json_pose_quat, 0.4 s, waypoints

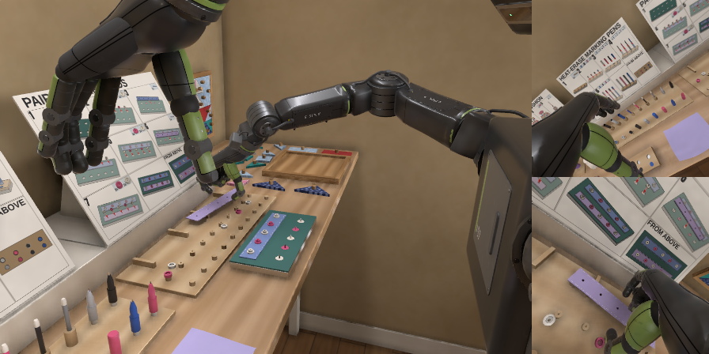R 626 -275 46, 0 1 -100, 100 -5 0, 35, tips 16 11 116, 16 78 110, 7 44 74, -10 40 66, -21 39 59. L 424 285 327, 0 0 -100, -100 0 0, 96, tips 15 12 123, 21 -106 124, 4 -106 125, -13 -107 122, -28 -104 102. Base. Camera 214 566 435, 31 -89 -34, -94 -33 0
{"right": {"position": [0.626, -0.275, 0.046], "rotation": [0.002, -0.726, -0.688, -0.003], "gripper": 0.035, "thumb": [0.016, 0.011, 0.116], "index": [0.016, 0.078, 0.110], "middle": [0.007, 0.044, 0.074], "ring": [-0.010, 0.040, 0.066], "little": [-0.021, 0.039, 0.059]}, "left": {"position": [0.424, 0.285, 0.327], "rotation": [0.001, 0.707, -0.707, 0.000], "gripper": 0.096, "thumb": [0.015, 0.012, 0.123], "index": [0.021, -0.106, 0.124], "middle": [0.004, -0.106, 0.125], "ring": [-0.013, -0.107, 0.122], "little": [-0.028, -0.104, 0.102]}, "base": [0.000, 0.000, 0.000]}

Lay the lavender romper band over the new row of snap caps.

{"right": {"position": [0.638, -0.285, 0.038], "rotation": [0.002, -0.759, -0.651, 0.002], "gripper": 0.025, "thumb": [0.016, 0.018, 0.106], "index": [0.016, 0.074, 0.107], "ring": [-0.010, 0.040, 0.065]}, "left": {"position": [0.424, 0.284, 0.327]}}
